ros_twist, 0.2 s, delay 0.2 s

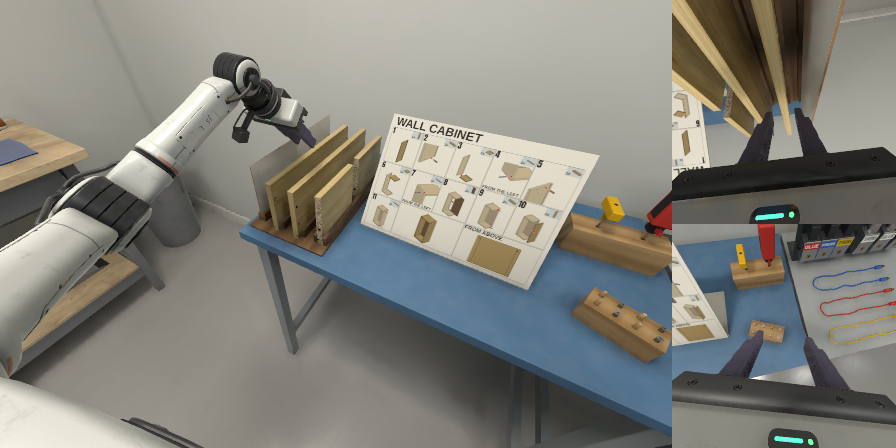R 479 -421 275, 43 -25 -86, -50 -87 0, 70. L 747 324 195, 67 -12 -73, 17 99 -1, 36. Base. Camera 149 27 502, 70 24 -68, 33 -94 0

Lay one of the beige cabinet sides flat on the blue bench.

right_twist: {linear: {x: 0.000, y: 0.000, z: 0.000}, angular: {x: 0.00, y: 0.00, z: 0.00}}
right_gripper: {position: 0.070}
left_twist: {linear: {x: 0.089, y: -0.015, z: -0.095}, angular: {x: 0.02, y: -0.01, z: 0.00}}
left_gripper: {position: 0.036}
cmd_vel: {linear: {x: 0.000, y: 0.000}, angular: {z: 0.00}}
